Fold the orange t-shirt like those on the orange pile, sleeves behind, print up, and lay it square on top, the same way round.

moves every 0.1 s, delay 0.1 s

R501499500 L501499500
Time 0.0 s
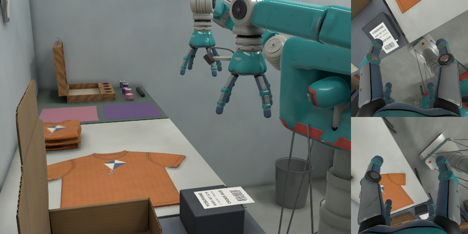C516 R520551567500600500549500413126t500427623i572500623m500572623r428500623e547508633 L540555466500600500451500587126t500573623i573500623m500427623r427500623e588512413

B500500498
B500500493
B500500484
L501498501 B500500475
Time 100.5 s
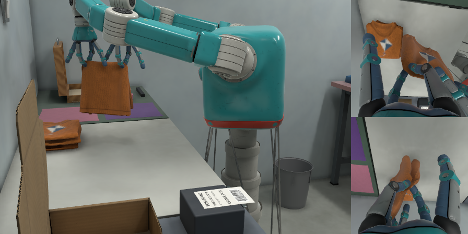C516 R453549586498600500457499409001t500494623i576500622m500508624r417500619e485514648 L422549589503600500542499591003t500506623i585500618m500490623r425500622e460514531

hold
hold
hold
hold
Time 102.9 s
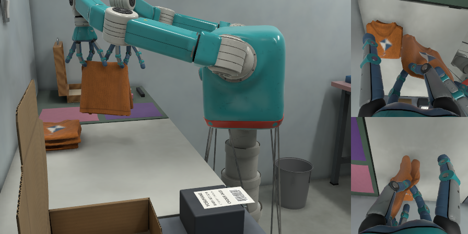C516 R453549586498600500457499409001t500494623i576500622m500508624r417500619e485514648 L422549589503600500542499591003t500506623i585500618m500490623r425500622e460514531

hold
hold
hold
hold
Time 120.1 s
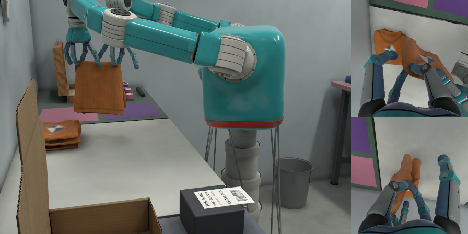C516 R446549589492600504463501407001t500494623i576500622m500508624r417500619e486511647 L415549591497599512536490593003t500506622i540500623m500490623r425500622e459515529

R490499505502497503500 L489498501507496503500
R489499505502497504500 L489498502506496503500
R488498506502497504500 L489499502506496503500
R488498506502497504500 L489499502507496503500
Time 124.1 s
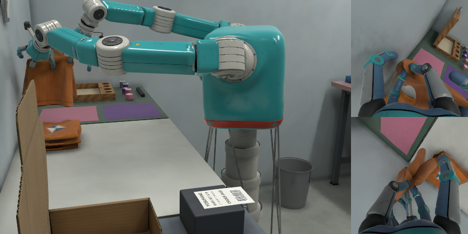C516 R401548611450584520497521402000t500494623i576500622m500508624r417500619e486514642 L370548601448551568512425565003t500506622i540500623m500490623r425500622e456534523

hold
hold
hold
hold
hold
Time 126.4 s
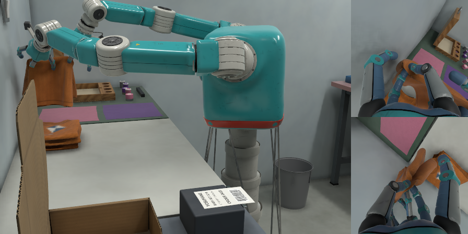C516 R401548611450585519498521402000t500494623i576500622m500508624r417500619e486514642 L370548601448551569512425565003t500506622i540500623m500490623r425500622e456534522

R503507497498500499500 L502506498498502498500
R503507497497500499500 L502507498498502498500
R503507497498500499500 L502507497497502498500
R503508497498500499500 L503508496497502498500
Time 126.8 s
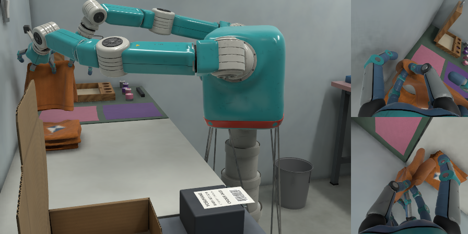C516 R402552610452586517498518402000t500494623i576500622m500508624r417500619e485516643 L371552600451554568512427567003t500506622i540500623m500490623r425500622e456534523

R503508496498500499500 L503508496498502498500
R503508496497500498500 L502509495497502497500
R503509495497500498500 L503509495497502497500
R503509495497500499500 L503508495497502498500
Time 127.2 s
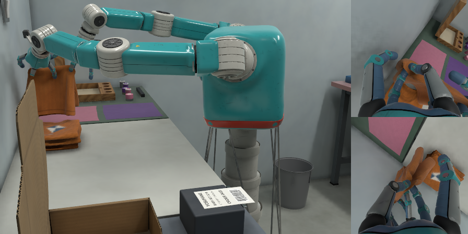C516 R402556608454588514498514401000t500495623i576500622m500508624r417500619e485518644 L372557598456559567511429570003t500506622i540500623m500490623r425500622e456535524

R504509494497500500500 L503509494497501498500
R504509494497500500500 L503509494498501498500
R504509493497500500500 L503509493498501498500
R504509492497500501500 L503509492497501498500
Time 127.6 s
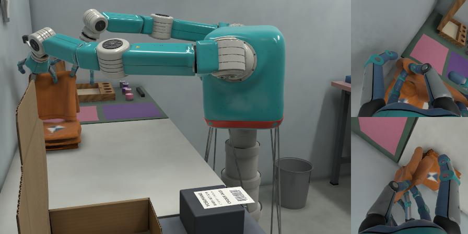C516 R403561606455589510498510401000t500495623i576500622m500508624r417500619e484521645 L373561596459563566510432572003t500506622i540500623m500490623r425500622e456536524

R505510491497500501500 L503509491497501498500
R505510492497500501500 L504510491498501498500
R504510491496500501500 L504510491498501498500
R504510490496500500500 L503510490497501498500
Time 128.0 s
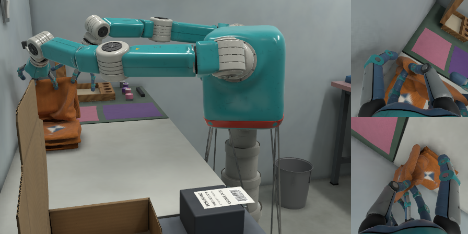C516 R405566602454588506498506400000t500495623i576500622m500508624r417500619e484524647 L374566593462567564510434575003t500506622i540500623m500490623r425500622e456538522

R504510490496499500500e499503500 L503509490497501499500
R504510488496499501500e499503499 L504510489497501498500
R504509488497500501500e500508499 L504510488497501498500
R505510488497500500500e499509496 L503510488497501498500
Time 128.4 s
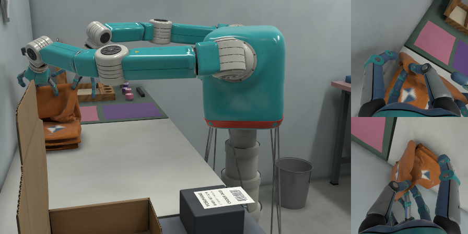C516 R406571598453588501498501400000t500495623i576500622m500508624r417500619e484526647 L374571589464570562509437577003t500506622i540500623m500490623r425500622e456540519

R504511488496500500500e500508498 L503510487497501498500
R504510488496500501500 L504509487497501498500
R504509488496500501500 L505510488497501498500
R504509487496500501500 L504509488497501498500
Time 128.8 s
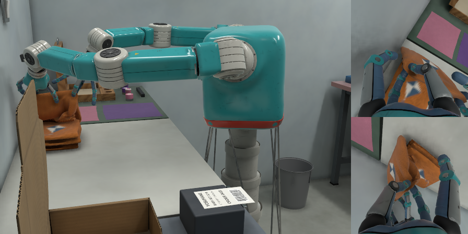C516 R407577592452588496498495400000t500495623i576500622m500508624r417500619e483530646 L376577583468575558509441580003t500506622i540500623m500490623r425500622e456541515

R504509487497499501500 L503508488498501498500
R503505492498499500500 L503504493499501499500
L502500498
hold
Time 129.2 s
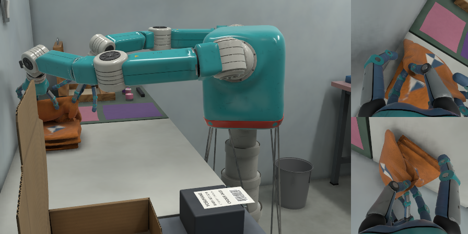C516 R408581587452587492499490400000t500495623i576500622m500508624r417500619e483533644 L377581578471577556508443582003t500506622i540500623m500490623r425500622e456543513

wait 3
R501498500
L501498499
R502498497 L501498497499500499500
R502498494498500501500 L502498495
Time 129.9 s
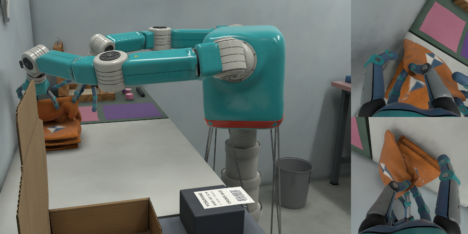C516 R408581587452587492499490401000t500495623i576500622m500508624r417500619e483533644 L377581578471577556508444582003t500506622i540500623m500490623r425500622e456543513

R503497493 L503498493499501499500
R503498492498500500500 L503498491498501499500
R503498490497500500500 L503497491498500499500
R504498490496500500500 L503497491498500499500
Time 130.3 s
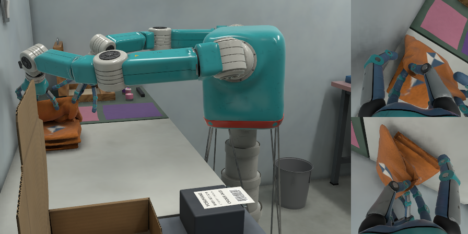C516 R409581584451587489499487401000t500495623i576500622m500508624r417500619e484533643 L378581575473579554508445583003t500506622i540500623m500490623r425500622e456542511

R504497490496500500500 L504498490498501498500
R504498489497500500500 L504497488498501498500
R504498488497500500500 L503497488498501498500
R504497488496500501500 L504498488497501498500
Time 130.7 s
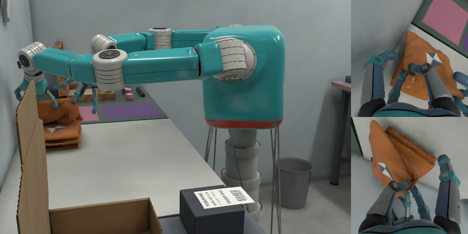C516 R410580579451586485499482402000t500495623i576500622m500509624r417500619e484534642 L379580570475582552508448585003t500506622i540500623m500490623r425500622e456541508

R504497488496500501500 L504497488497501498500
R504498488496500500500 L504497488498501498500
R504498488496500500500 L503497488498501498500
R504498489496500500500 L503498489498500498500
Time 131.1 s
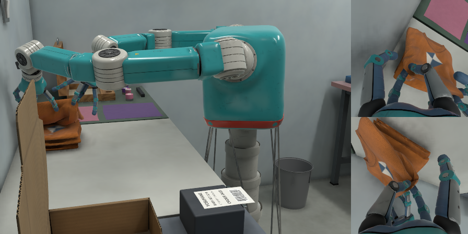C516 R411580574451585480499476403000t500495623i576500622m500509624r417500619e484534640 L380580565479584550508451587003t500506622i540500623m500490623r425500622e456540506

R504498490497500501500 L504497490498500499500
R504498490497500501500 L504498490498501499500
R504498490497500500500 L503498491498501499500
R503498492497500500500 L503498492498500499500
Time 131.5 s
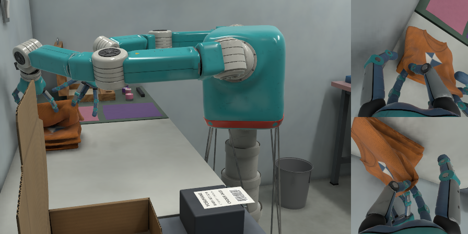C516 R413580569450583476499472404000t500495623i576500622m500509624r417500619e484535639 L381580560481586547507453588003t500506622i540500623m500490623r425500622e457539503

R502498493 L503497493498500499500
R502497494498500500500 L502498493499501499500
R502497496 L501498497499501499500
L501498499
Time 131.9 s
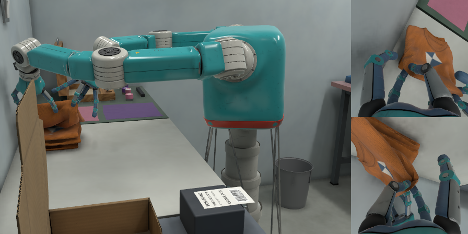C516 R413579566450583473499468405000t500495623i576500622m500509624r417500619e484536637 L382579557483587545507455589003t500506622i540500623m500490623r425500622e457539502

hold
hold
hold
R501501500 L501501500
R501504499 L501504499
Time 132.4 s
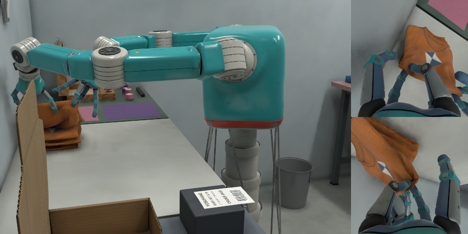C516 R413579566451583473499468405000t500495623i576500622m500509624r417500619e484536637 L382579557483588545507456589003t500506622i540500623m500490623r425500622e457538503

R502506498499500500500 L502506498
R502506498 L502507498
R501507499499500500500 L501508498
R501509498499500500500 L501508499
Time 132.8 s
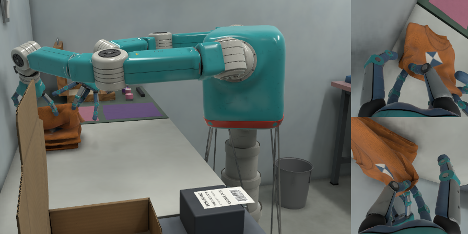C516 R413582566451582472499468405000t500495623i576500622m500509624r417500619e484538637 L382582557483588545507456589003t500506622i540500623m500490623r425500622e457540502

R501509499499500500500 L501509499
R501509499499500500500e500502500 L501510499
R501510499499500500500e501503501 L501510499
R501509500 L501509499
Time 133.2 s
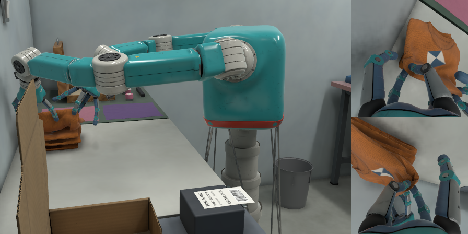C516 R413587565451582471499466406000t500495623i576500622m500509624r417500619e485540637 L382587556483588545507456589003t500506622i540500623m500490623r425500622e457543501

R501509500 L501509499
R501509500 L501509500
R501509500 L501508500500500499500
R501507500 L501507500
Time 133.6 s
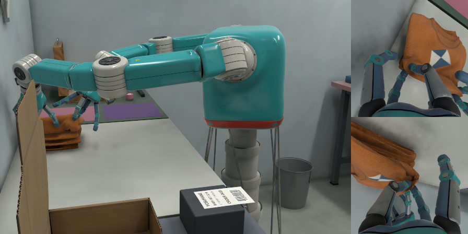C516 R413592565451582471499466406000t500495623i576500622m500509624r417500619e485542636 L382592556483588545507456589003t500506622i540500623m500490623r425500622e457545502

R501506500 L501506500
R501504500 L501504500
R501502500 L501502500
hold
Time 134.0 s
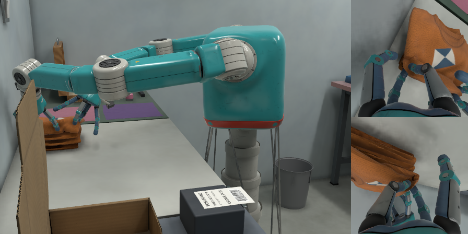C516 R413595565451582471499466406000t500495623i576500622m500509624r417500619e485544636 L382595556484588545507456589003t500506622i540500623m500490623r425500622e458546503

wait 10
Lt500484488m500528479
Lt500509499m500496499
Lt500511500m500493500
Lt500514501m500493500
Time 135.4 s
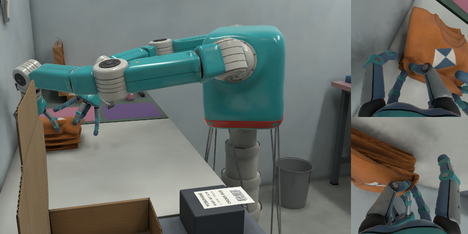C516 R413595565451582471499466406000t500495623i576500622m500509624r417500619e485544636 L383595556484588545507456589004t500507622i540500623m500490623r425500622e458547502

Lt500512502m500493499
Lm500492499
Lm500491500
Lm500489501
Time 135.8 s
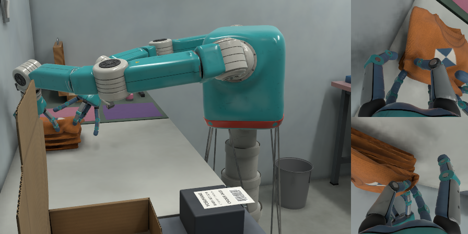C516 R413595565451582471499466406000t500495623i576500622m500509624r417500619e485544636 L382595556484588545507456589027t500522623i540500623m500482622r425500622e458547502

Lm500489502
Lm500492501
hold
hold
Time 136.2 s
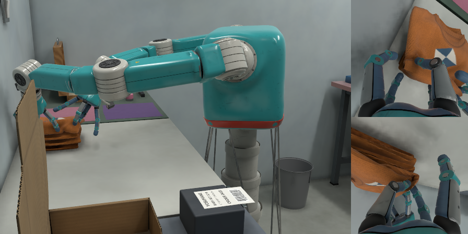C516 R413595565451582471499466406000t500495623i576500622m500509624r417500619e485544636 L383595556484588545507456589039t500523623i540500623m500471623r425500622e458547502

hold
hold
R501498498499500500500t500527478m500462464r498500498 L501498499
R501498497498500500500t500517486i505500497m500472476r496500497 L501498498
R502499497t500496497i512500494m500496493r493500495 L501498498
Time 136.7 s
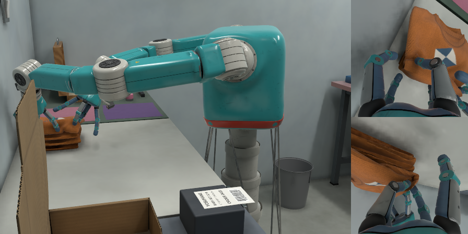C516 R413595564451582470499465406000t500495623i576500622m500509624r417500619e485544636 L383595556484588545507456589041t500523623i540500623m500469623r425500622e458547502

R502499498499500499500t500481500i516500490m500515499r487500490 L501498498
R502498498498500499500t500478501i514500490m500519500
R501498498t500479501i510500492m500522501 L502498498
R501498498499500500500t500491501i508500493m500511501r494500495 L502498498
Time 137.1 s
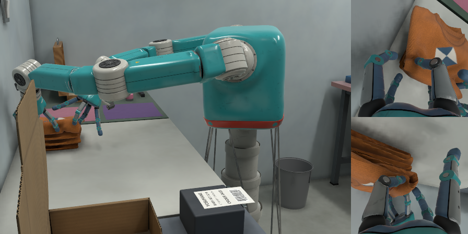C516 R414595563452582468498463407031t500477623i590500614m500521623r409500613e485545636 L383595555484588545507456589042t500523623i540500623m500469623r425500622e458547502

R502498497498500500500t500499500m500503500r494500495
R502498497i503500497r497500497 L501499498
R501498498499500500500t500502500i502500498r498500498 L501499498
R501498497498500500500i503500498 L502498498
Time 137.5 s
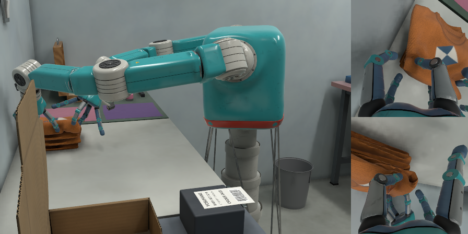C516 R414595562452581467498461408041t500473623i594500610m500527623r405500610e485545636 L383595554484588545507456589042t500523623i540500623m500469623r425500622e458547501

R502498497r497500497 L502497498
R502496498498500499500i502500498 L502496497
R503494497 L502494496
R503493497498500500500r498500498 L502493495
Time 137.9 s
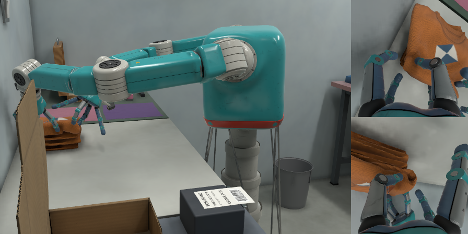C516 R414594561453580464498458409040t500473623i596500608m500527623r406500610e486546636 L383595553484588545507456589042t500523623i540500623m500469623r425500622e458547499

R503492497498500500500 L503493496
R502493498 L503493496
R502493497498500500500 L503494495
R503493497 L503493496
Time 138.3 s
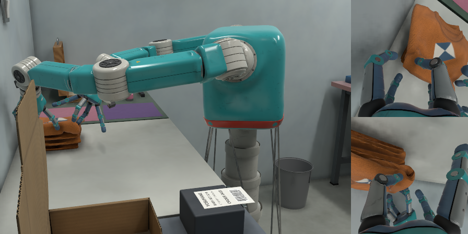C516 R415592560453580463498456410040t500473623i596500608m500527623r406500611e485545636 L384592551484588545507456589042t500523623i540500623m500469623r425500622e459546497

R503492498498500499500 L502493496
R505490500500499499500r498500498 L502492497
R507488503502499499500 L502492498
R508485506503500498500 L502492499
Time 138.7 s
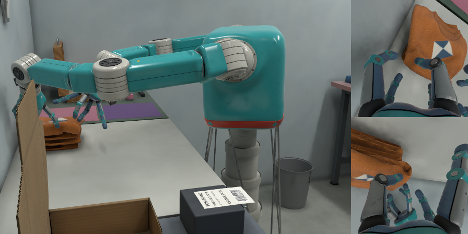C516 R417589559454580461498455411040t500473623i596500608m500527623r407500611e485544638 L385590550484588545507456589042t500523623i540500623m500469623r425500622e459545495

R509483508503499498500 L502491498
R510483509504499498500r498500498 L502489498
R509483510505499498500 L503488498
R510485511505499497500 L503488497
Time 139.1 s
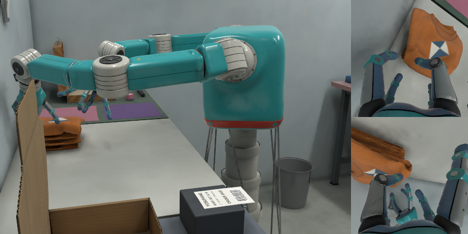C516 R420582563457583465497460408040t500473623i596500608m500527623r408500612e484539641 L385586549484588545507456589042t500523623i540500623m500469623r425500622e459543493

R510487513505499497500r498500498 L503487497
R510487515506499497500r496500496 L503486498
R509488517506499497500 L503486498
R507488519506499497500e500487512 L503486497
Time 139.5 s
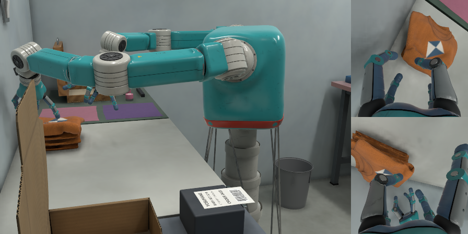C516 R425577569461588471497468405040t500473623i596500608m500527623r408500613e483535645 L386581548484588545507456589042t500523623i540500623m500469623r425500622e459541492

R506489522506499496500 L503486497
R505490524506500496500 L503486498
R504492524506500497500 L503487498
R503493524505499497500 L503487497501500500500
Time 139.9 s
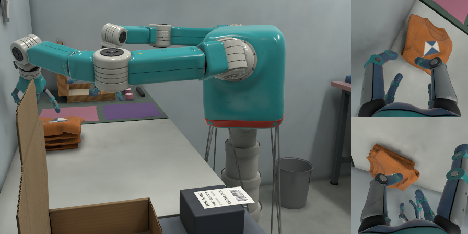C516 R427573579466592479496476403040t500473623i596500608m500527623r408500612e483530651 L387576547484588545507456589042t500523623i540500623m500469623r425500622e460538490

R502494523505499497500 L503488498
R502495522505499497500 L503489498
R501496521504500498500 L502490498
R501497519503500498500 L502491498
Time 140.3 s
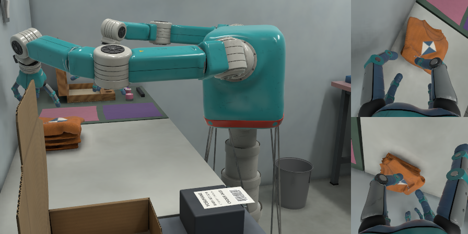C516 R428571590471594485497483401040t500473623i596500608m500527623r408500612e484528656 L388571546484588545507455589042t500523623i540500623m500469623r425500622e460536489

R501498515503500498500 L502493499
R500499509 L501495499
hold
L501499500
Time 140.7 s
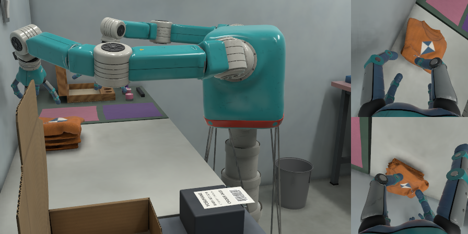C516 R428571595473595488496487401040t500473623i596500608m500527623r408500612e484527660 L388569545484588545507455589042t500523623i540500623m500469623r425500622e460535488

hold
Lt500510500m500498500r493500497
Lr485500491
R501498500 Lr485500491
Lr488500492
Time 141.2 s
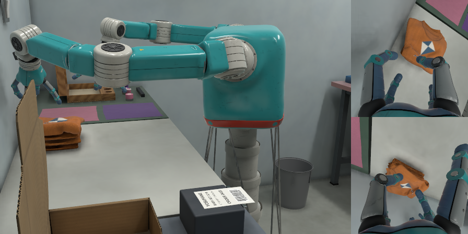C516 R428571595473595488496487401040t500473623i596500608m500527623r408500612e484527660 L388569546484588545507455589050t500530623i540500623m500467623r419500619e460535488

Lr491500492
hold
hold
hold
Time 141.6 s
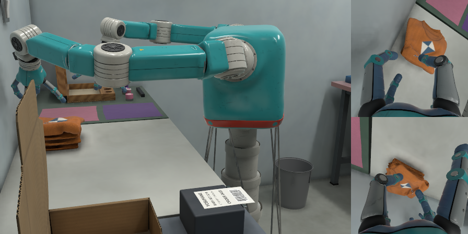C516 R428571595473595488496487401040t500473623i596500608m500527623r408500612e484527660 L388569545484588545507455589053t500533623i540500623m500467623r406500610e460535488

Lr498500499
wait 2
R501500495499500501500t500495500m500505500 L501500501
R501501490498500502500 L500502502499500500500
R500502486498500502500 L500504502
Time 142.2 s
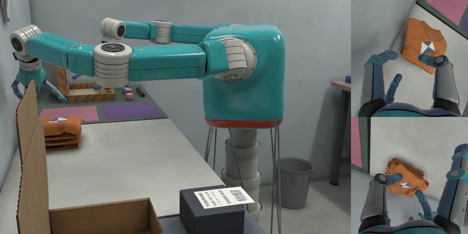C516 R428571594472595487496486401044t500471623i596500608m500529623r408500612e484527660 L388570546484588545507455589053t500533623i540500623m500467623r404500608e460535488

R499502485497500502500 L499505503
R499503483497500503500 L499506503499500500500
R498504482497501503500e499503489 L499506504
R497505482496501503500e499501489 L499506504499500500500
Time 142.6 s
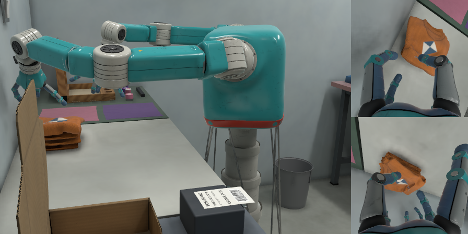C516 R427573587468593484497482402050t500469623i596500608m500532623r408500612e484529656 L387573547484588544507457590053t500533623i540500623m500467623r404500608e460536490

R497505481496500503500e500505490 L499507504499500500500
R496506481496500503500e500508489 L499508504498500500500
R495507480495501503500 L499509505
R494507481495501504500 L498508505499500500500
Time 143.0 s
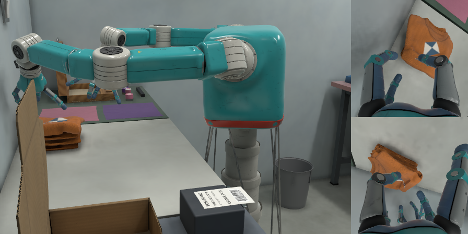C516 R424576578464591478497476403050t500468623i596500608m500532623r408500612e483531651 L387577549484589542507459591053t500533623i540500623m500467623r404500608e459537493

R494507482496500504500 L498507504499500500500
R494508483496500504500 L499508504
R492507484496501504500 L499508504499500500500
R492508485496501503500 L499507504498500500500
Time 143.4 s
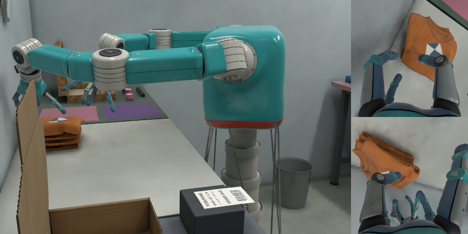C516 R421580570459587473498469405050t500468623i596500608m500532623r408500612e483535645 L385581551485590541507460591053t500533623i540500623m500467623r404500608e458539496

R493508487496501503500 L499506504
R493507489497501504500 L499506504499500500500
R493506490497501504500 L499505503
R494505491497501503500 L499504503499500500500
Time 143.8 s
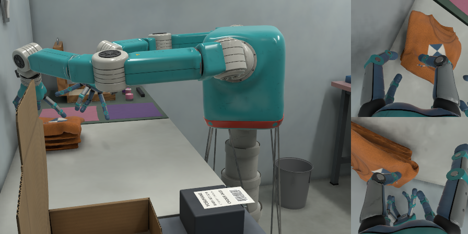C516 R417584565454583469498464407050t500468623i596500608m500532623r408500612e484538640 L385585553485591539507461592053t500533623i540500623m500467623r404500608e457540499

R495505493498500502500 L500503502
R497502496
R500500498500500501500 L501499500
hold
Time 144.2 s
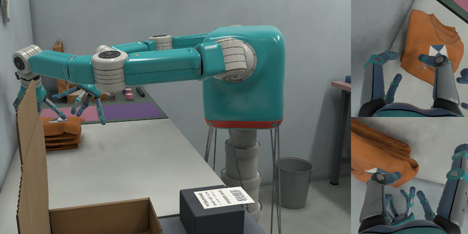C516 R415586562452581467499462407050t500468623i596500608m500532623r408500612e485541637 L384586553485591538507462592053t500533623i540500623m500467623r404500608e457541501

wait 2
R501498500
hold
R501497500
hold
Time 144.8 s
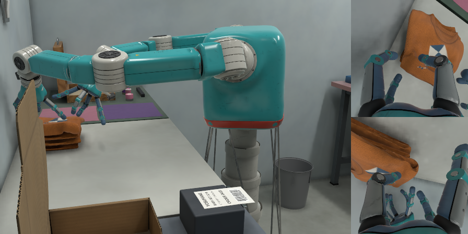C516 R415586562452581467499462407050t500468623i596500608m500532623r408500612e485541637 L384586554485591538507462592053t500533623i540500623m500467623r404500608e457541501

hold
hold
R500502499 L500502500
R500506499499500500500 L500506500
R500510498 L501510501
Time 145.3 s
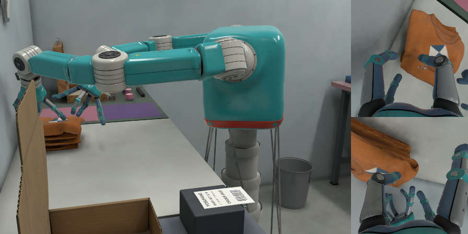C516 R415587562452581467499462408050t500468623i596500608m500532623r408500612e485541637 L384587554485591538507462592053t500533623i540500623m500467623r404500608e457541501

R500511498499500500500 L501511502
R500512497499500499500 L500512502
R500513498498500499500 L500513501
R500512498 L500512501
